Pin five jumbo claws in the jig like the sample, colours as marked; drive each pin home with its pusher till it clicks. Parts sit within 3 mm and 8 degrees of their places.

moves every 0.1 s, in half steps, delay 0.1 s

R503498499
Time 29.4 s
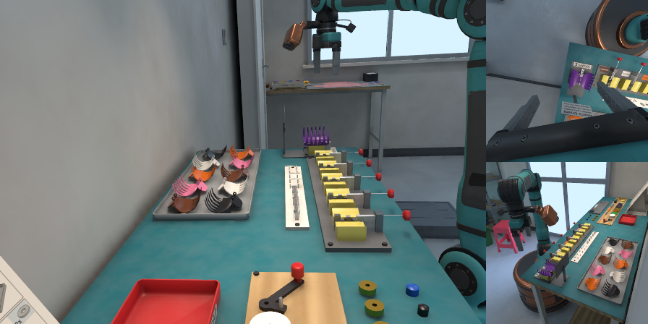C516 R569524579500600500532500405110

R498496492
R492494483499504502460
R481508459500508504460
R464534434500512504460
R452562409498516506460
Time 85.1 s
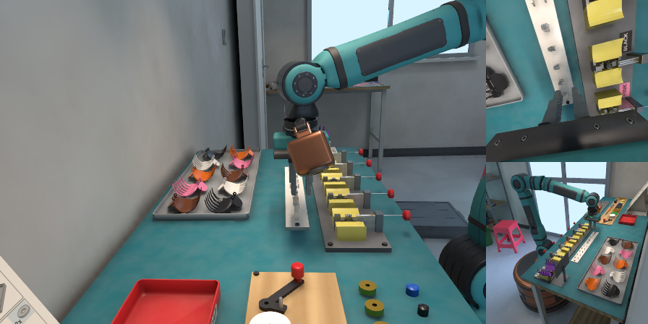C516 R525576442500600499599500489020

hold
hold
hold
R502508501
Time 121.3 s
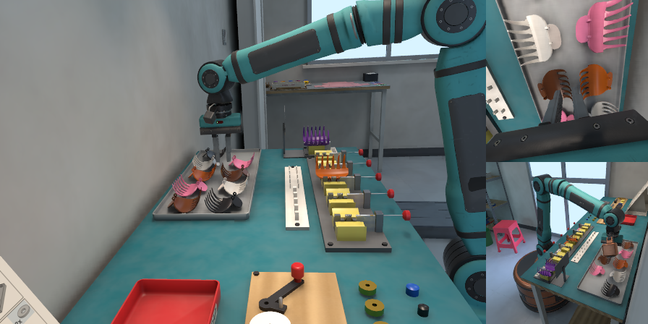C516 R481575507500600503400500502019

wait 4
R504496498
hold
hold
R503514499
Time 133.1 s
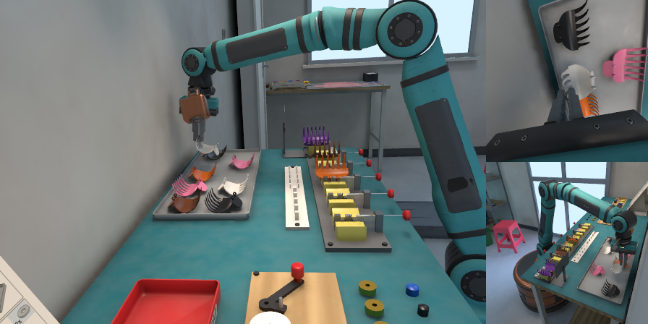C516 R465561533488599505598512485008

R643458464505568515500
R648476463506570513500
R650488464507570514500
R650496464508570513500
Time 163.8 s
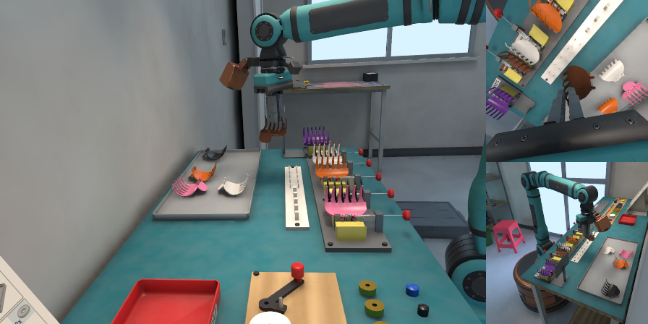C516 R524547509506600506439509421008

R626500610531440485500
R625508609532440487500
R621520607533442490500
R608538594530450491500
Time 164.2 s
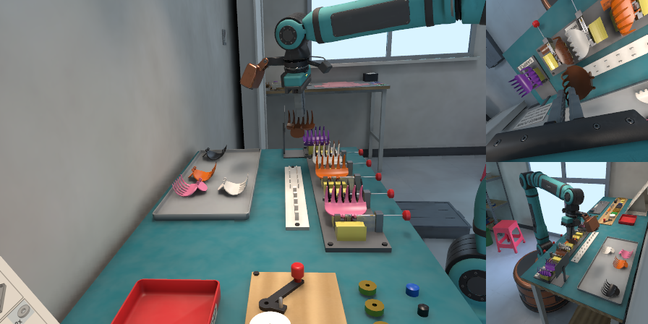C516 R541547524509597522465524409008

R585556574525460495500
R560562551518472498500
R535556530511482498500
R517540514
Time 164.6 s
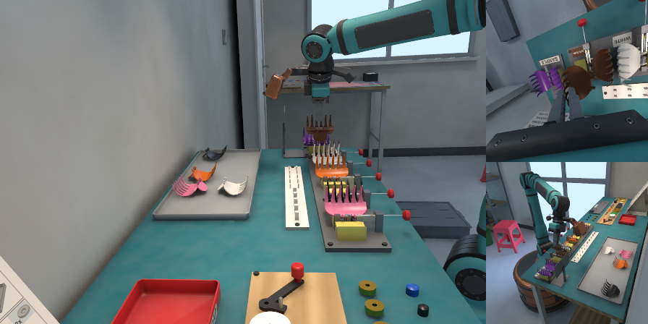C516 R557556537505592538489538408009

R508522505503496499500
hold
hold
hold
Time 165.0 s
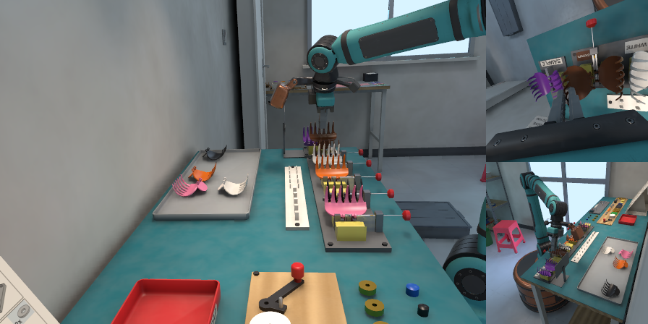C516 R558560539505592540492540409009

hold
R503506499499500502500
R503514499
R502530497
R500540496
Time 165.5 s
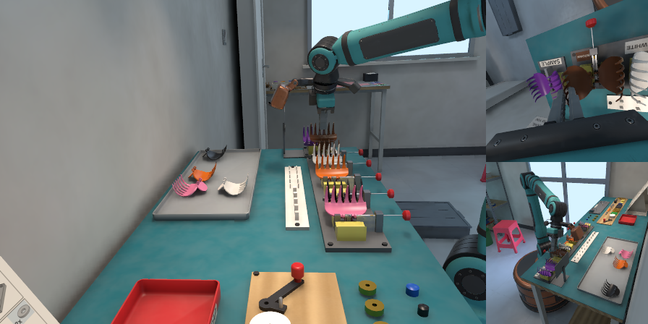C516 R558561538504592539492539408009

R500544496
R502540497
R502528497
R501516498
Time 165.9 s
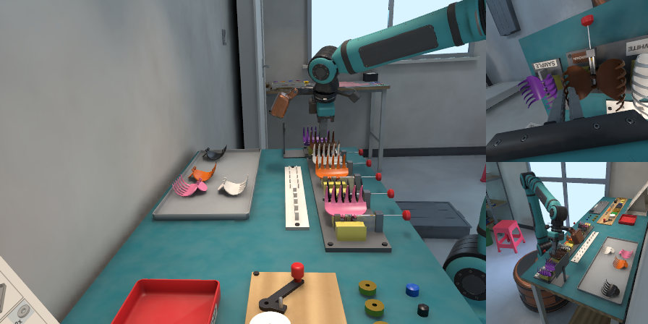C516 R558568538504592539492539408009

R503508499499500502500
hold
R503500499
hold
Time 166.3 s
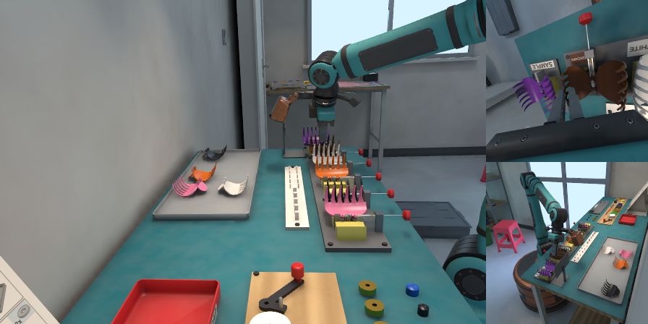C516 R558570538504592539492539408008

hold
R503498499500500500510
R503498499500500500507
hold
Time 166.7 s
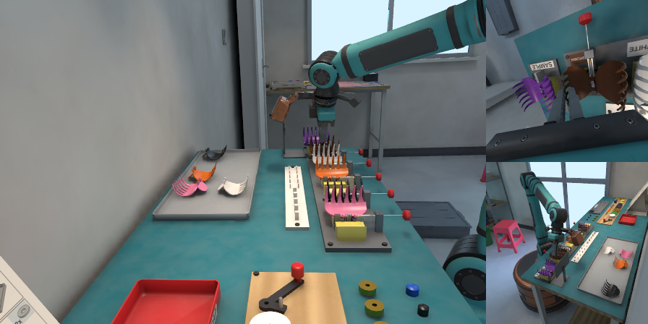C516 R558570538504592539492539408019

hold
R501490498
R500478496
R500450493
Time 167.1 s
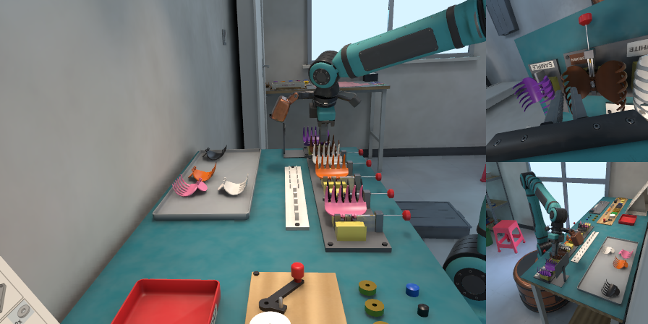C516 R558569538504592539492539408015

R501416491
R496384495500498500500
R488364500502492501500
R463370509502478501500
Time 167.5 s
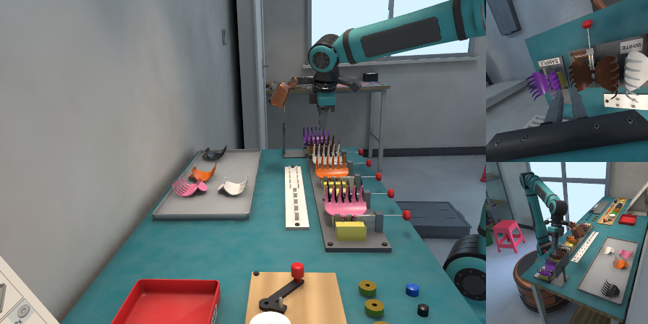C516 R557554537503592539493539408015

R428396523502458501500
R394432534500440500500
R372466543500428500500
R364492545502422501500
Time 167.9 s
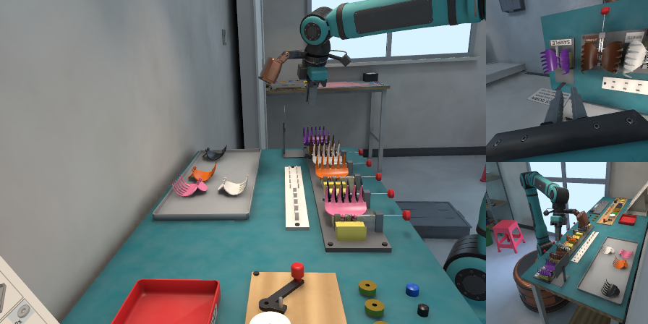C516 R543540541492592538518539410015

R361510546501422503500
R362522544501422503504
R362530544501422503500
R362536544501422503500
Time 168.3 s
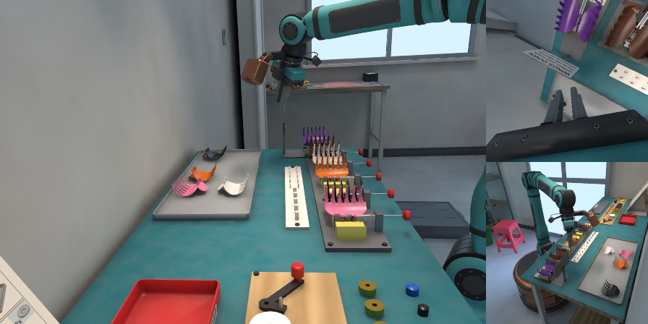C516 R521543548476592531554539426019

R365542543501422503500
R367552543500424504500
R371562540500426504500
R381578537500432504500
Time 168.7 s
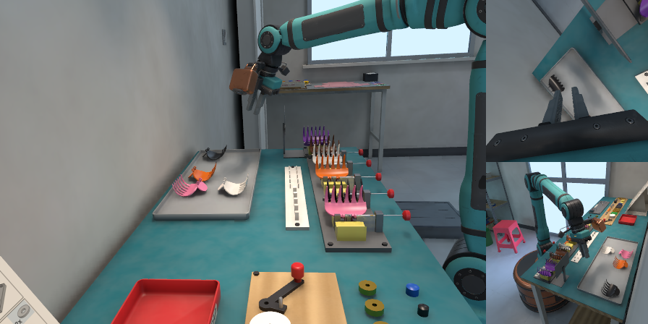C516 R499551555465592518579540454019

R393592533501440503500
R416598527501452503500
R441598517501466503500
R466582509501478503500
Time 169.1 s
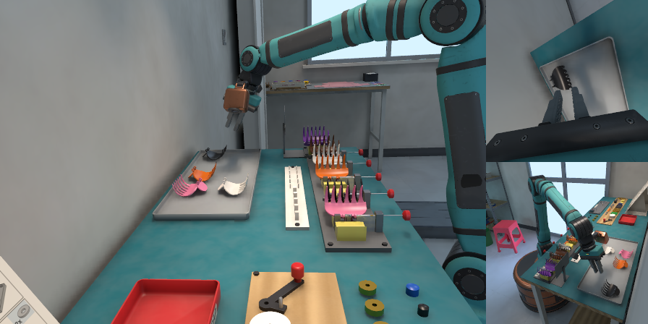C516 R484566560460591507589541479019

R483562504
R494538501
R500520500500498500500
R503506499
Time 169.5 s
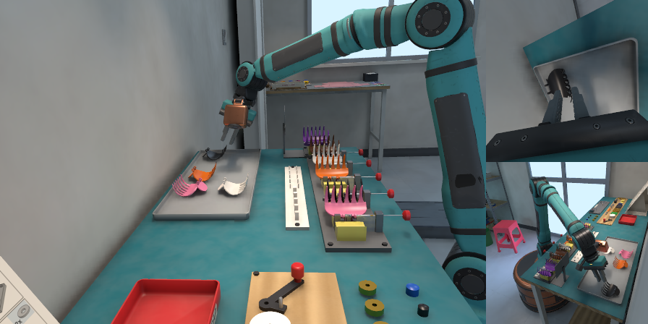C516 R481575561459591505590541484019

hold
hold
hold
R496512500
R487526501
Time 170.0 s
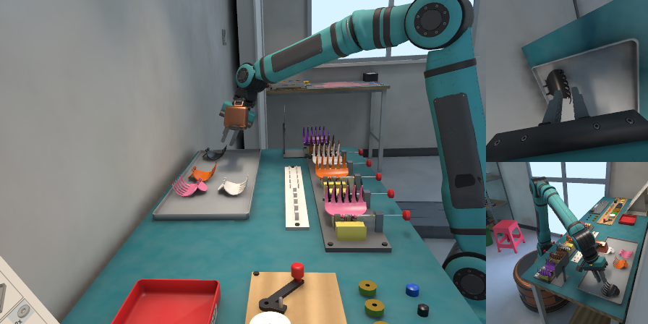C516 R481576561459591505590541484019

R483536501497498501500
R483536501
R488526500
R494514498500500500500
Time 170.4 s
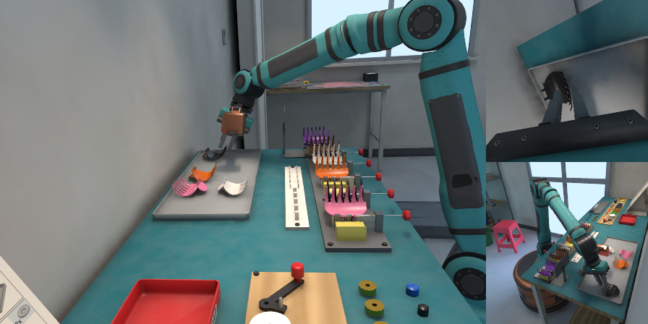C516 R479582562459591504590541484019

hold
hold
hold
R503498499500500500481
hold
